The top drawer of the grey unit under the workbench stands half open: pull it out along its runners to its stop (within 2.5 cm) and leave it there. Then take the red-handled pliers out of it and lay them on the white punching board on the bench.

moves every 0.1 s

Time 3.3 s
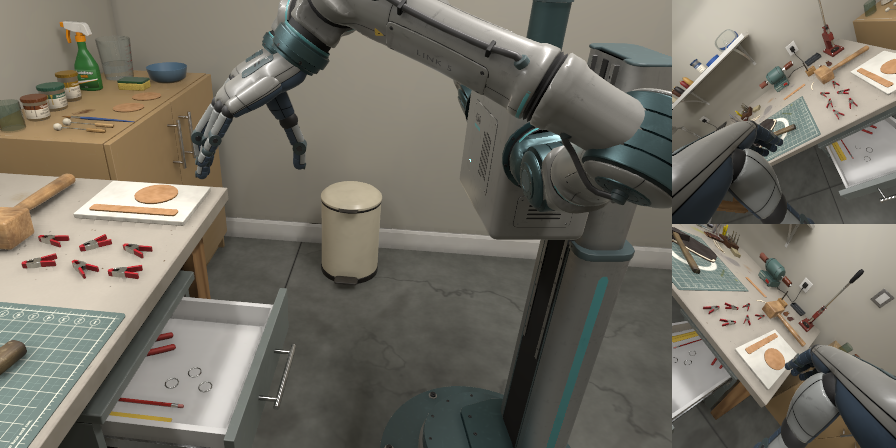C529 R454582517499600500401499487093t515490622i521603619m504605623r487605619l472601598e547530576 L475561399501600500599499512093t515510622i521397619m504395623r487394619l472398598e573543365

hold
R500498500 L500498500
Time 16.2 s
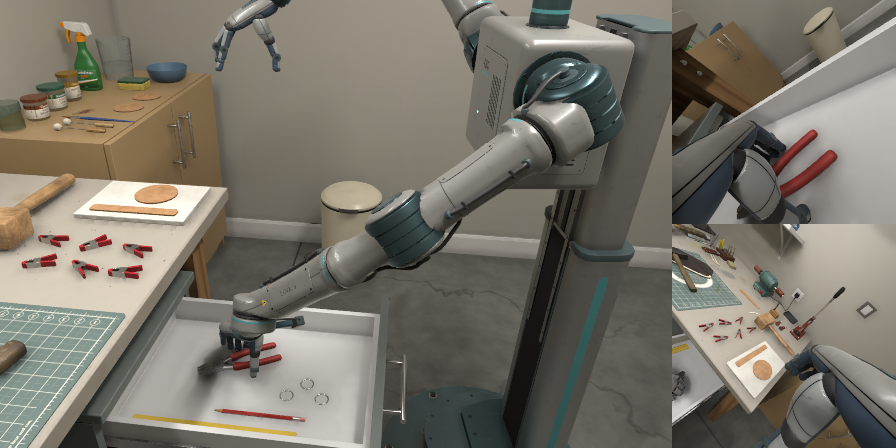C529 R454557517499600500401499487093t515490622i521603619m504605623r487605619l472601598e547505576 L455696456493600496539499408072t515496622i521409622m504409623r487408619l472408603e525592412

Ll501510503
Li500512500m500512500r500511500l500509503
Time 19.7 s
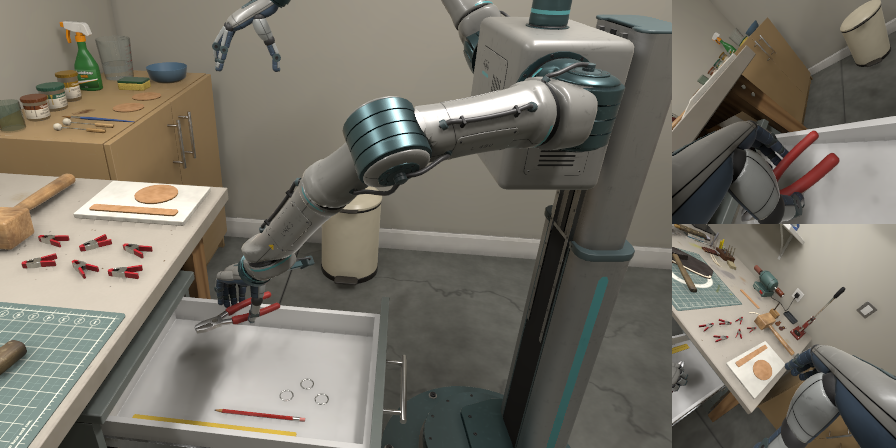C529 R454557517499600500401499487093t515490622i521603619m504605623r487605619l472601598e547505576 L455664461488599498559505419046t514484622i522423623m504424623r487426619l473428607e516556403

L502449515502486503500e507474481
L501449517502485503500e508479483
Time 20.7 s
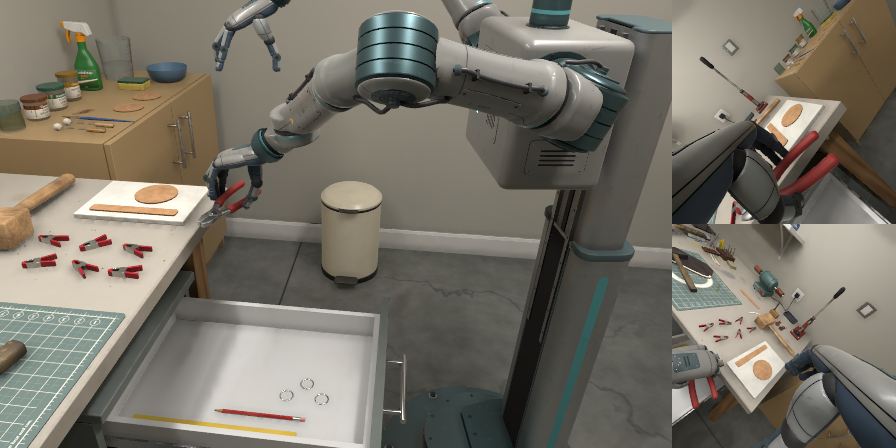C529 R454557517499600500401499487093t515490622i521603619m504605623r487605619l472601598e547505576 L449615483478598497591519463046t514484622i522423623m504424623r487426619l473428607e518532406

L464490535502488503500
L460498535502489503500
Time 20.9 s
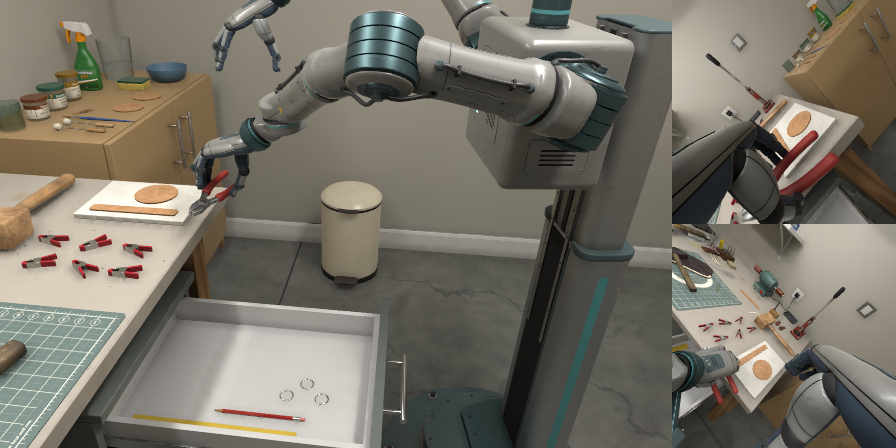C529 R454557517499600500401499487093t515490622i521603619m504605623r487605619l472601598e547505576 L439613492476597496594522474046t515484622i521422623m504424623r487426619l473428607e515533417

L460502533502490503500
L460503531501491503500
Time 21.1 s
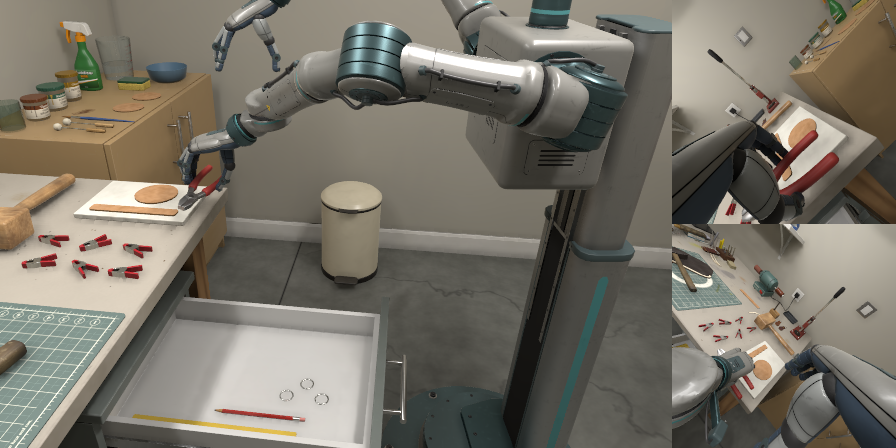C529 R454558517499600500401499487093t515490622i521603619m504605623r487605619l472601598e547505576 L430614499475597495595524481046t515484622i521422623m504424623r487426619l473428607e513538428

L464505527501492503500
L470509522501493503500
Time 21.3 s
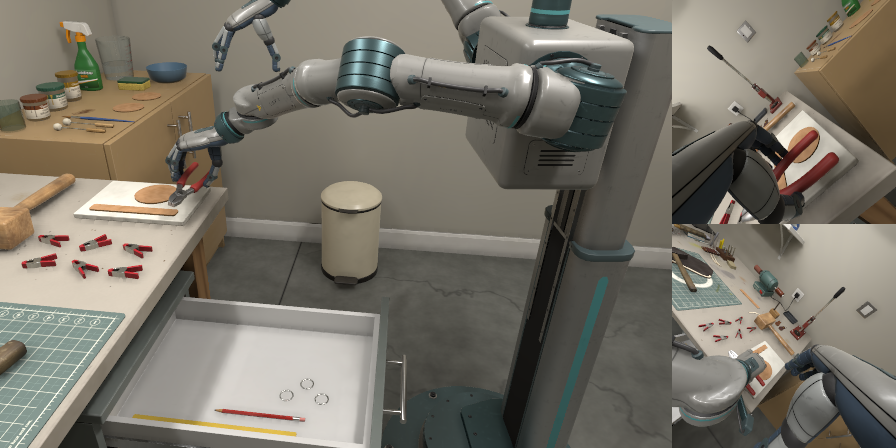C529 R454558517499600500401499487093t515490622i521603619m504605623r487605619l472601598e547505576 L424614504474597495596525486045t515484622i521422623m504424623r487426619l473428607e512544439

L478512514501496502500
L486513506
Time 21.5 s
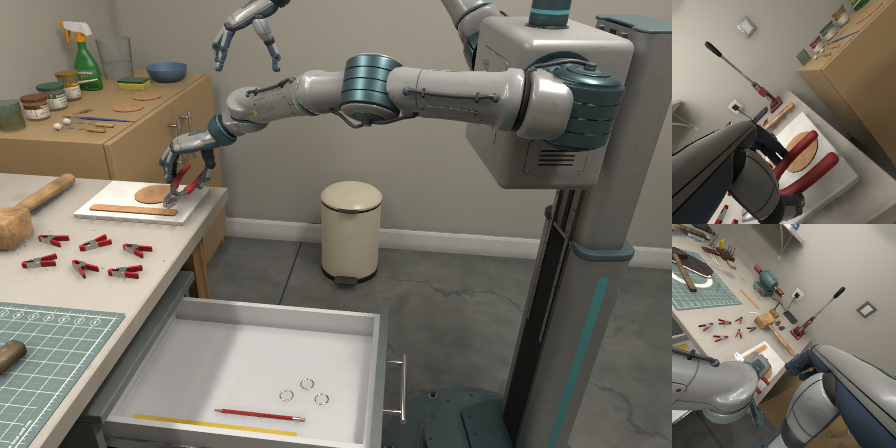C529 R454558518499600500401499487093t515490622i521603619m504605623r487605619l472601598e547505576 L418618508474596495596526490045t515484622i521422623m504424623r487426619l473428607e514551447

L493509500
hold
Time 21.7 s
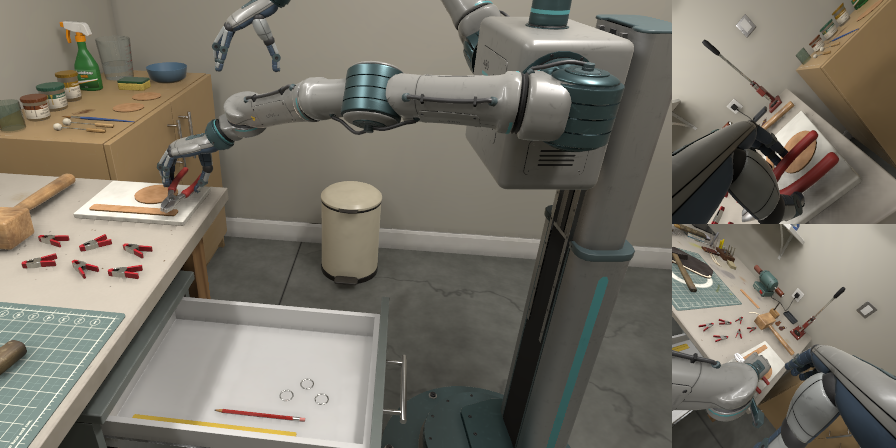C529 R454558517499600500401499487093t515490622i521603619m504605623r487605619l472601598e547505576 L417620507473596495596526490045t515484622i521422623m504424623r487426619l473428607e514555449

L499500499
hold
hold
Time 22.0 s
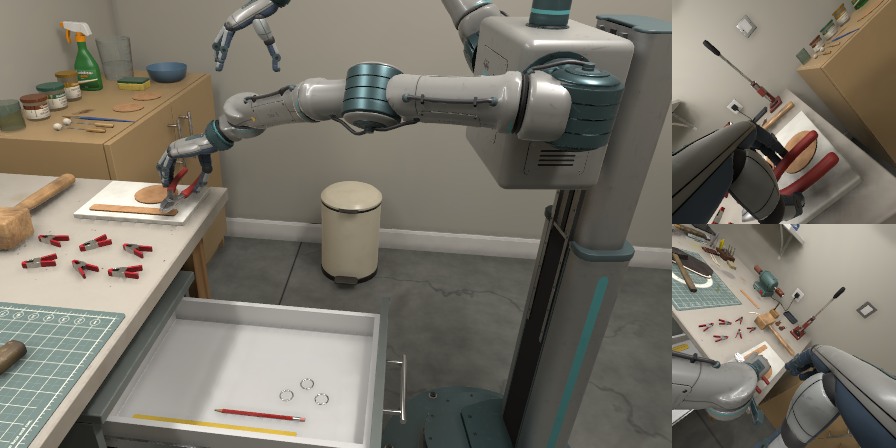C529 R454557517499600500401499487093t515490622i521603619m504605623r487605619l472601598e547505576 L417620507473596495596526490045t515484622i521422623m504424623r487426619l473428607e514555449

L500501500
L499503500
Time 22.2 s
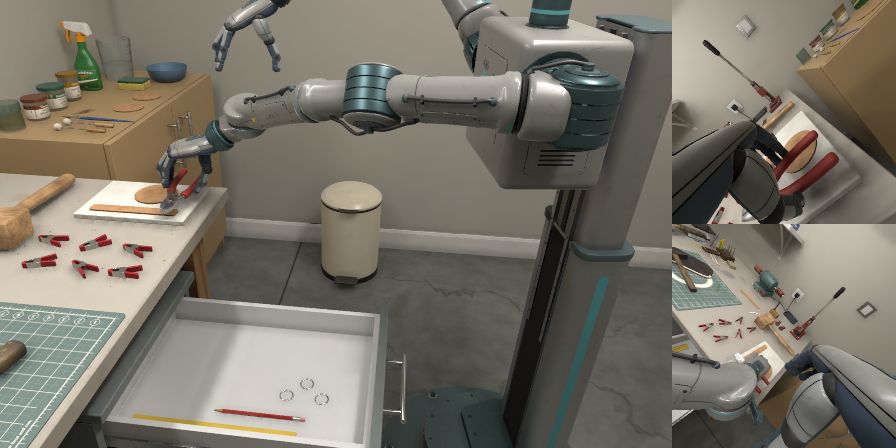C529 R454558517499600500401499487093t515490622i521603619m504605623r487605619l472601598e547505576 L417620507473596495596526490045t515484622i521422623m504424623r487426619l473428607e515555449

L499504501
L500505501
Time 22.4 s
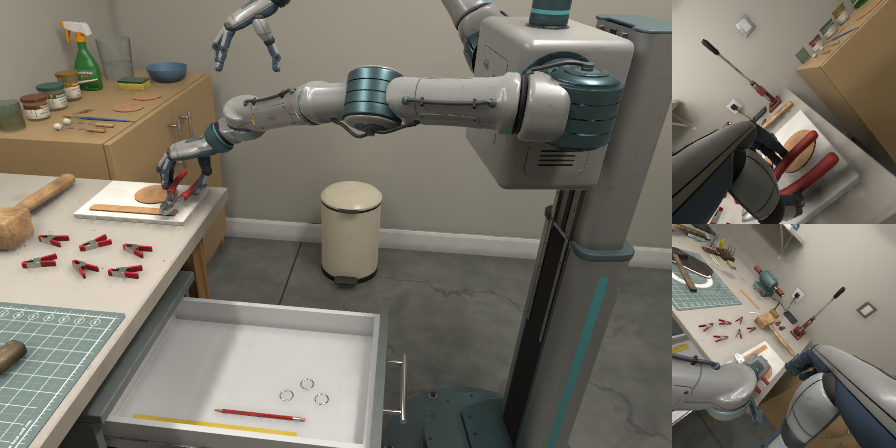C529 R454558517499600500401499487093t515490622i521603619m504605623r487605619l472601598e547505576 L416621508473596495596526489045t515484622i521422623m504424623r487426619l473428607e515556450

L500505500
L499504500
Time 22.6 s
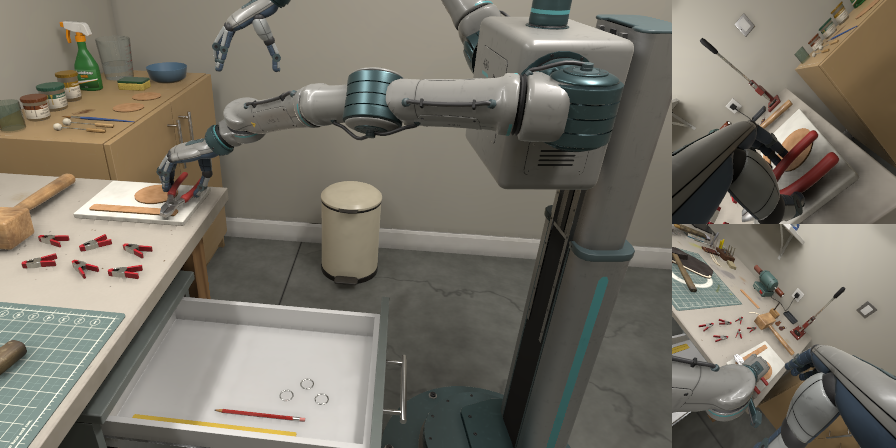C529 R454558517499600500401499487093t515490622i521603619m504605623r487605619l472601598e547505576 L416623508473596495596526489045t515484622i521422623m504424623r487426619l473428607e515557451

L500504500
L501505500
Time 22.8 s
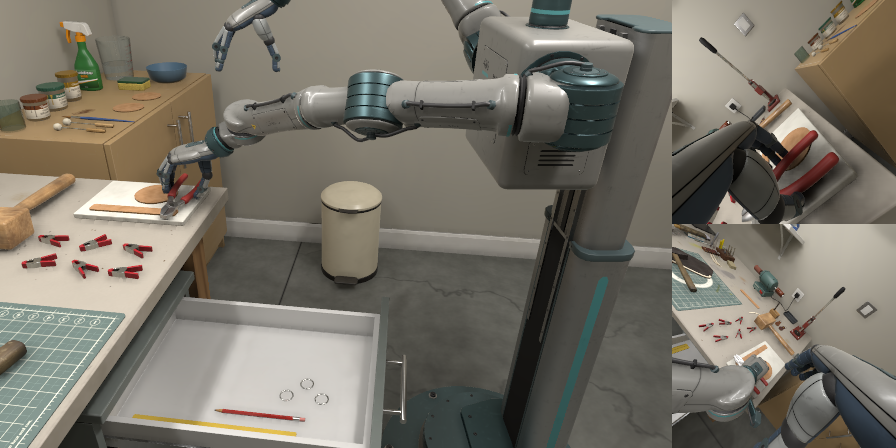C529 R454557517499600500401499487093t515490622i521603619m504605623r487605619l472601598e547505576 L416624508473596495596526489045t515484622i521422623m504424623r487426619l473428607e515558451

L500504500
L500499500
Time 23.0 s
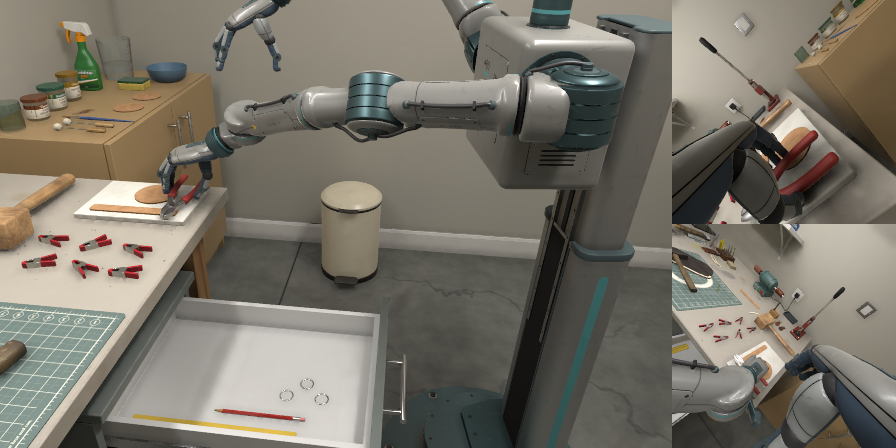C529 R455557517499600500401499487093t515490622i521603619m504605623r487605619l472601598e547505576 L416624508473596495596526489045t515484622i521422623m504424623r487426619l473428607e515559452

hold
hold
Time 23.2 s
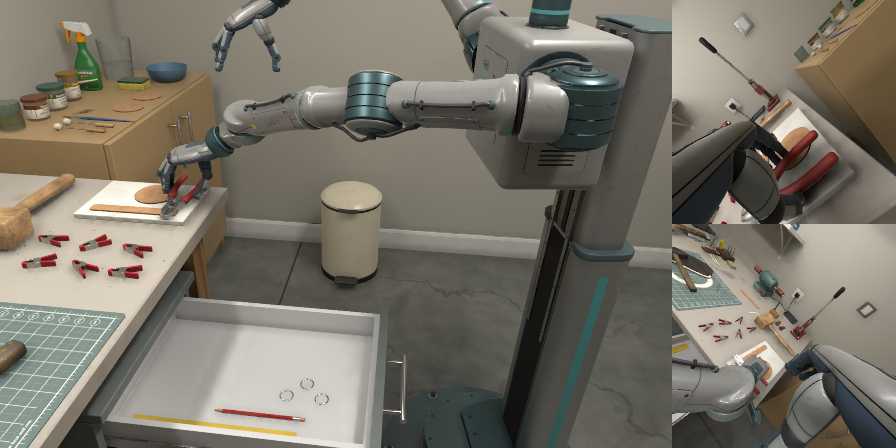C529 R454558517499600500401499487093t515490622i521603619m504605623r487605619l472601598e547505576 L416624508473596495596526489045t515484622i521422623m504424623r487426619l473428607e515558451

hold
hold
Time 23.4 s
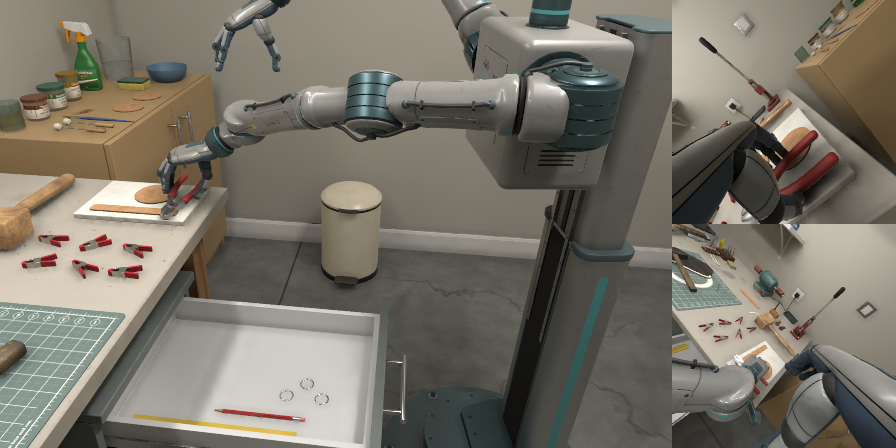C529 R454557517499600500401499487093t515490622i521603619m504605623r487605619l472601598e547505576 L416623508473596495596526489045t515484622i521422623m504424623r487426619l473428607e515558451

hold
L500500500t500485497i500507500m500509498r500501500
L500500500t500496500i500502500m500502500r500501500
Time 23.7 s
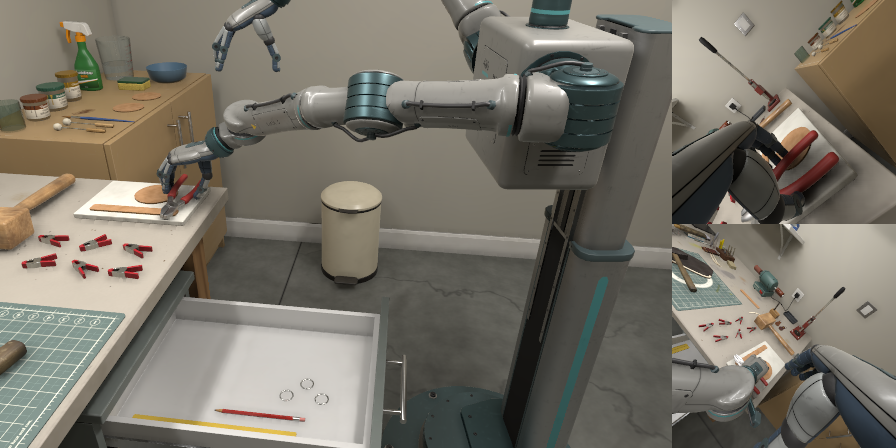C529 R454557517499600500401499487093t515490622i521603619m504605623r487605619l472601598e547505576 L416624508473596495596526489046t515484622i521422623m504424624r487426619l473428607e515558451

Lt500502500i500499500m500498500r500498500l500498500
Lt500504500i500497500m500496500r500496500l500496500
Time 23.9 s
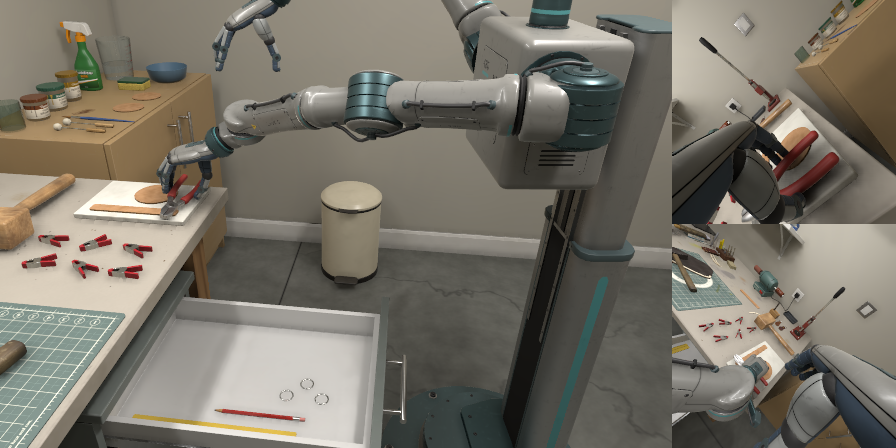C529 R454557517499600500401499487093t515490622i521603619m504605623r487605619l472601598e547505576 L416623508473596495596526489048t515485622i521421623m504423624r487426619l473428607e515558451

Lt500506500i500493500m500492500r500491500l501493499
Lt500506500i500495500m500492499r500491500l500488498
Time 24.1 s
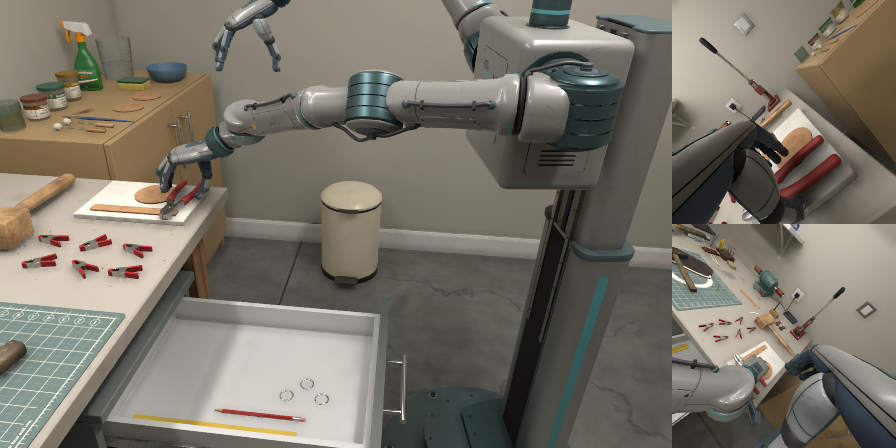C529 R454557517499600500401499487093t515490622i521603619m504605623r487605619l472601598e547505576 L416623508473596495596526489056t515488622i521417623m504418624r487420619l473423607e515558451

Lt500505500m500495499
Lm500499499
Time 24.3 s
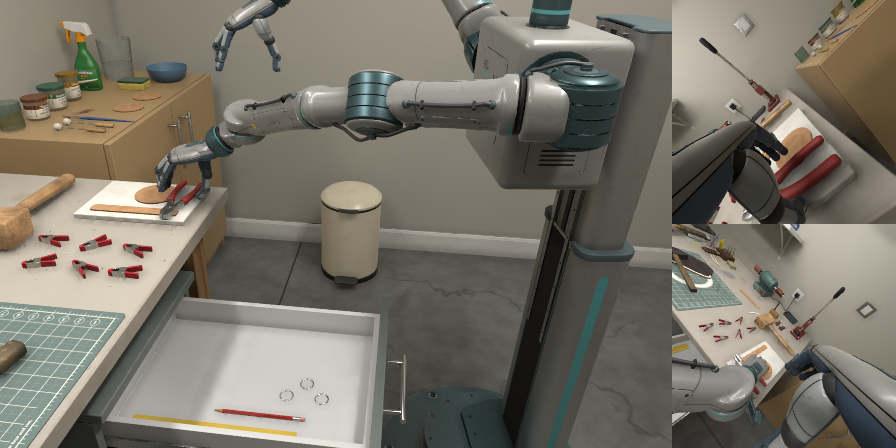C529 R454557517499600500401499487093t515490622i521603619m504605623r487605619l472601598e547505576 L416623508473596495596526489059t515490622i521416623m504415623r487416619l473415606e515558451

L500498500
L501487499
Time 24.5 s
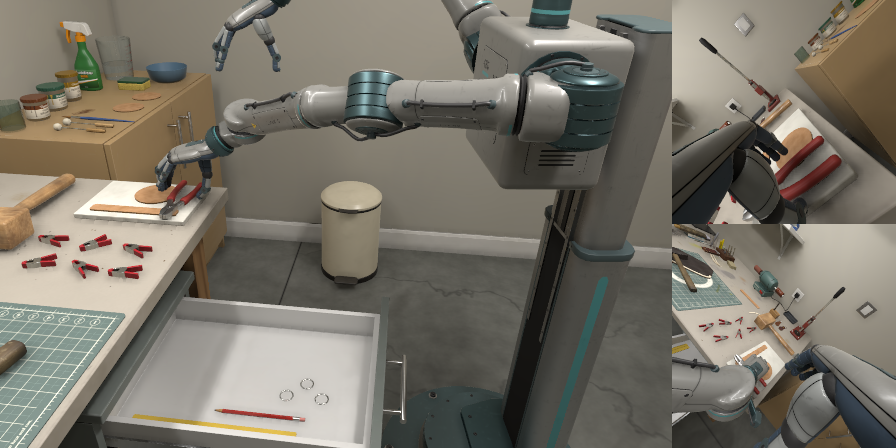C529 R454558517499600500401499487093t515490622i521603619m504605623r487605619l472601598e547505576 L416622508473596495596526489061t515491622i521416623m504415623r487415619l473414605e515558451

L504475497t500500501
L510467490t500498500
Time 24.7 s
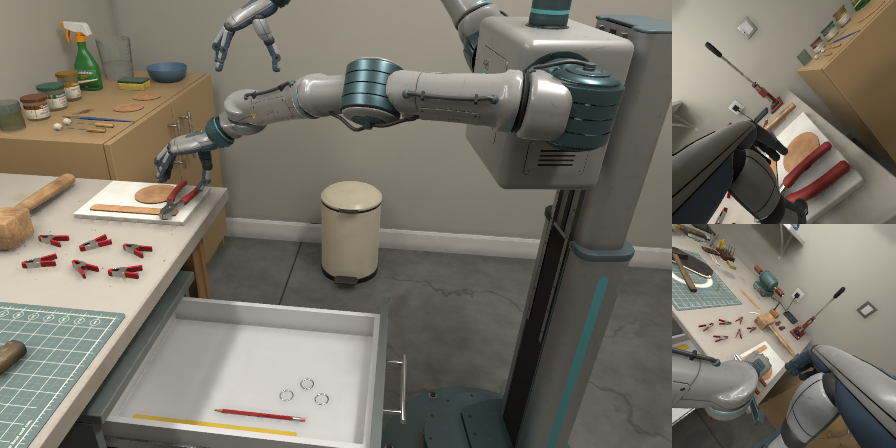C529 R454558517499600500401499487093t515490622i521603619m504605623r487605619l472601598e547505576 L418616507473596495596527489061t515492622i521416623m504415623r487415619l473414605e514553448

L517465483
L521471478
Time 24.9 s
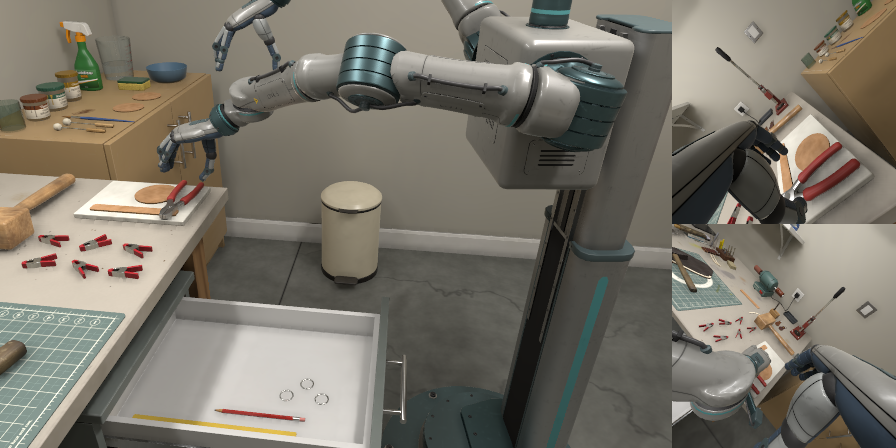C529 R454557517499600500401499487093t515490622i521603619m504605623r487605619l472601598e547505576 L422608502472596495596527490059t515490622i521416623m504415623r487415619l473414605e513544441

L523478477
L520484480
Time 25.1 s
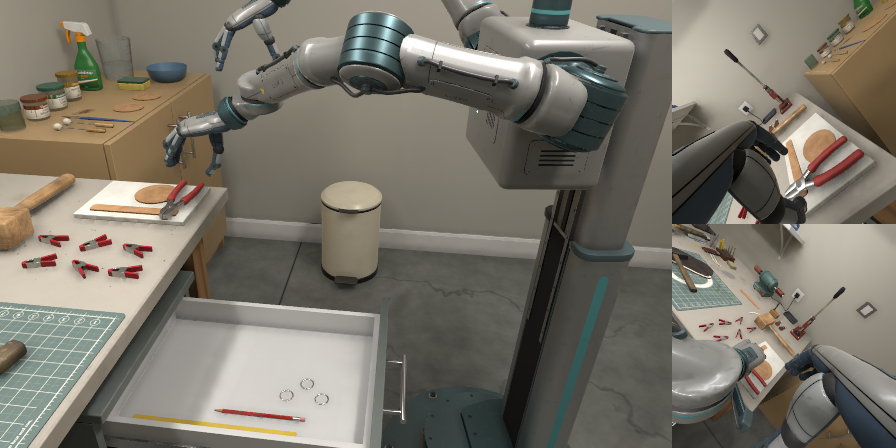C529 R454557517499600500401499487093t515490622i521603619m504605623r487605619l472601598e547505576 L427604498472596495596527490059t515490622i521416623m504415623r487415619l473414605e513536433

L514489485
L507495493
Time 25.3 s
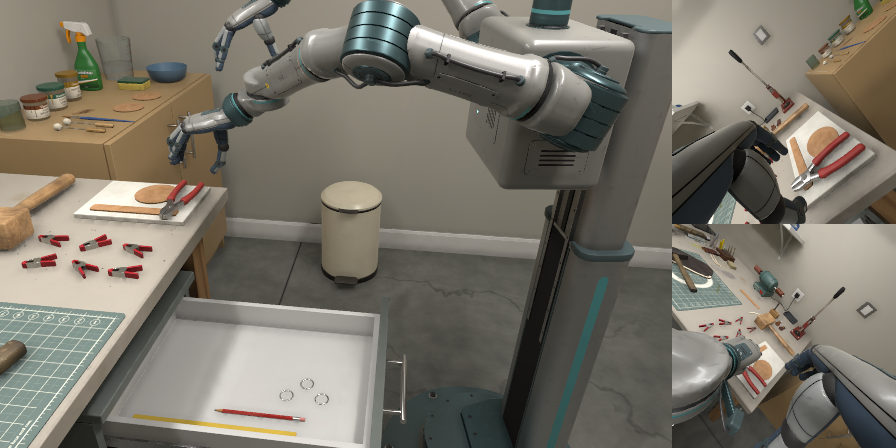C529 R454557517499600500401499487093t515490622i521603619m504605623r487605619l472601598e547505576 L430602495472596495596527489059t515490622i521416623m504415623r487415619l473414605e514532429

L502499498
hold
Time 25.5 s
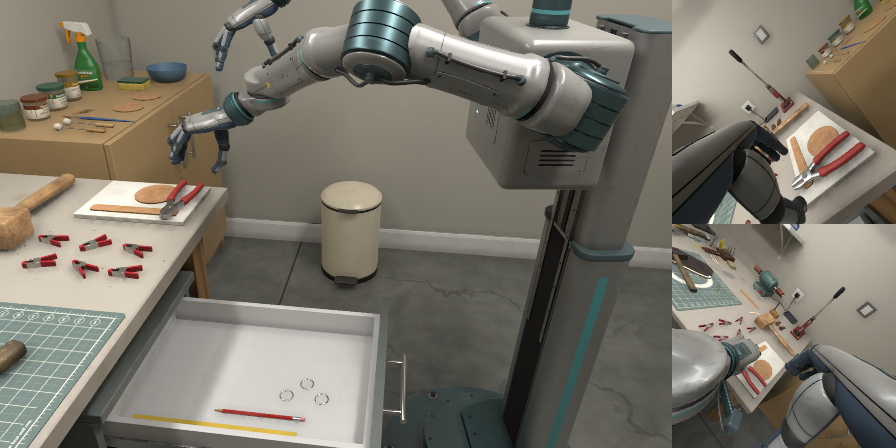C529 R454557517499600500401499487093t515490622i521603619m504605623r487605619l472601598e547505576 L430602495473596495596527490059t515490622i521416623m504415623r487415619l473414605e514531428

hold
hold
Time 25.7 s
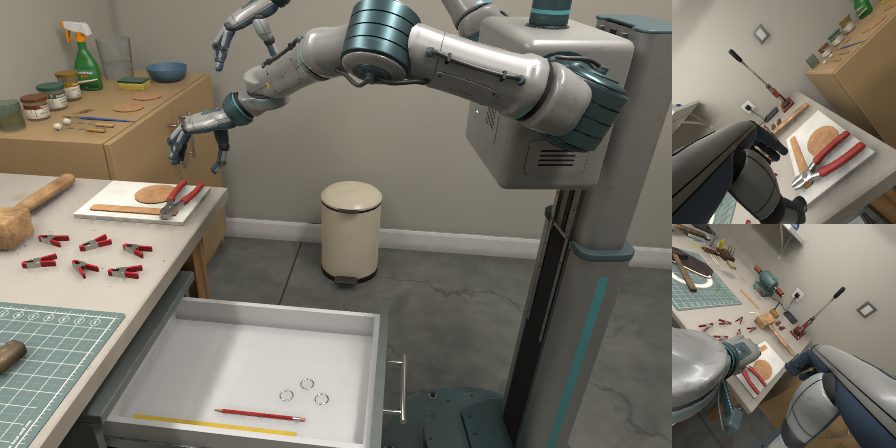C529 R454557517499600500401499487093t515490622i521603619m504605623r487605619l472601598e547505576 L430602495473596495596526490059t515490622i521416623m504415623r487415619l473414605e514531428

hold
hold
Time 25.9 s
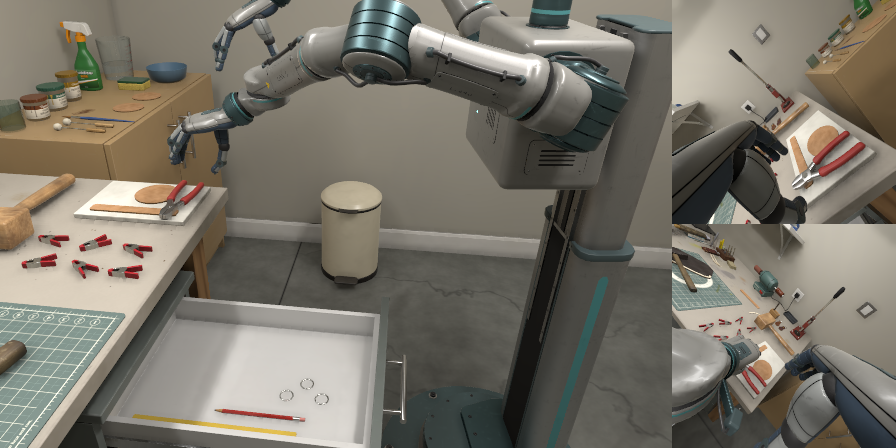C529 R454557517499600500401499487093t515490622i521603619m504605623r487605619l472601598e547505576 L430602495473596495596526490059t515490622i521416623m504415623r487415619l473414605e514531428

hold
hold
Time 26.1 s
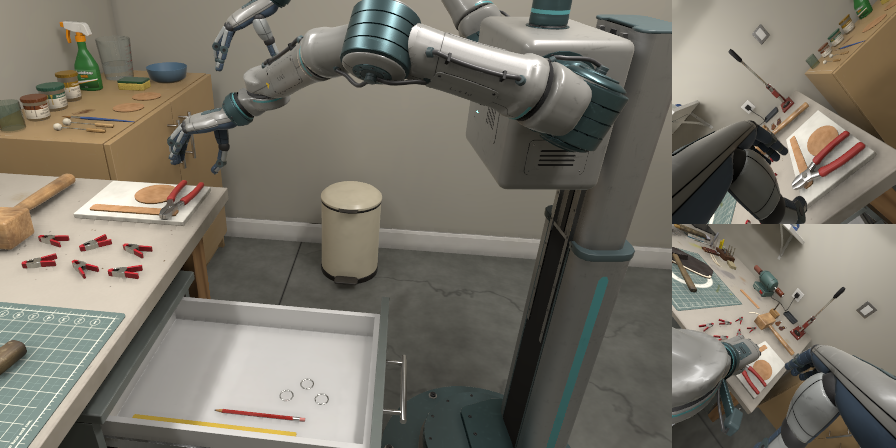C529 R454557517499600500401499487093t515490622i521603619m504605623r487605619l472601598e547505576 L430602495473596494596526490059t515490622i521416623m504415623r487415619l473414605e514531428

hold
hold
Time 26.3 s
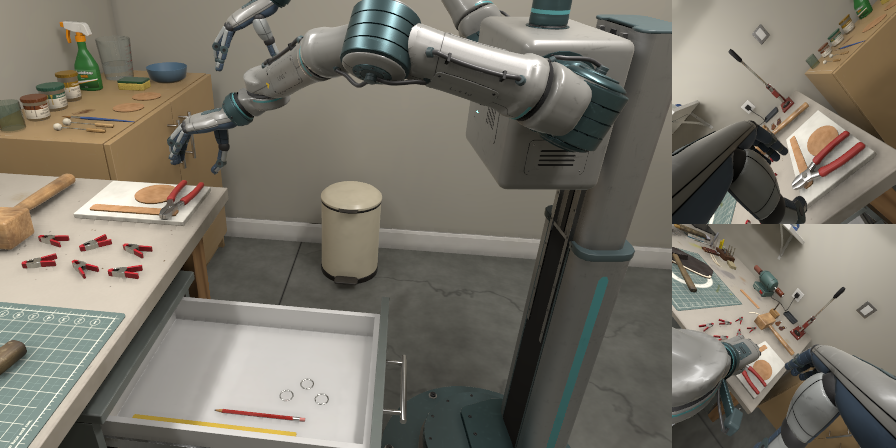C529 R454557517499600500401499487093t515490622i521603619m504605623r487605619l472601598e547505576 L430602495473596494596526490059t515490622i521416623m504415623r487415619l473414605e514531428

done
